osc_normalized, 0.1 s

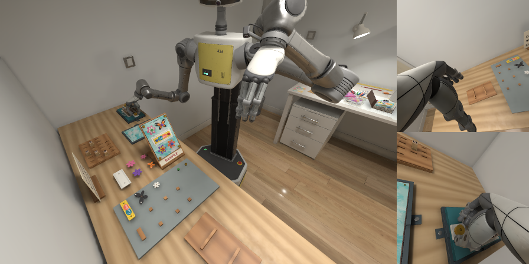R 373 -544 52, -2 -2 -100, 57 -82 1, 32, tips 15 27 134, 26 74 135, 7 75 135, -11 44 71. L 593 357 473, 0 0 -100, -100 0 0, 104, tips 9 10 133, 25 -112 135, 7 -113 135, -11 -113 131. Base. Camera 1015 461 712, -65 -43 -63, -53 85 -4

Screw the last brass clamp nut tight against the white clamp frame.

[0.000, 0.000, 0.000, 0.001, 0.008, 0.334, 0.38, 0.000, 0.000, 0.000, 0.000, 0.000, 0.000, 0.000, 0.000, 0.000, 0.000, 0.000, 0.000, 0.000, 0.000, 0.000, 0.000, 0.000, 0.000, -1.00, 0.000, 0.000, 0.000, 0.000, 0.000, 0.000, 0.000, 0.000, 0.000, 0.000, 0.000, 0.000, 0.000, 0.000, 0.000]
